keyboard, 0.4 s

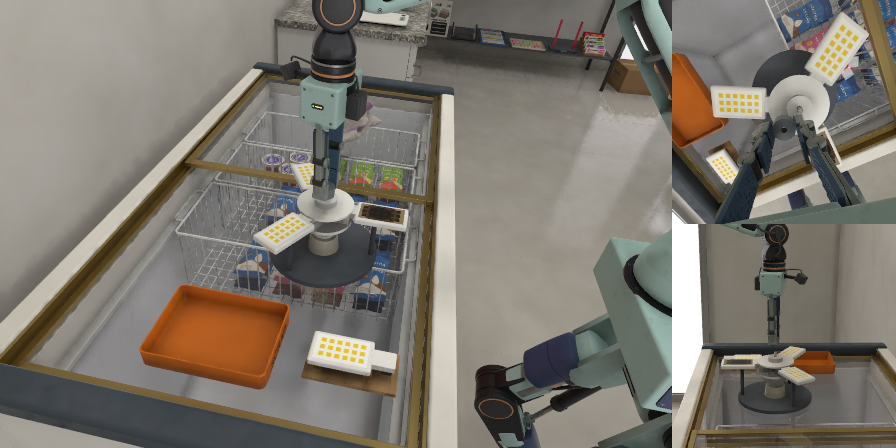R 9 424 648, 0 100 0, 40 0 92, 31. Base. Camera 605, 4 62 78, 100 -6 0

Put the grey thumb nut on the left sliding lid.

> a8 f38 s87 e25 x9
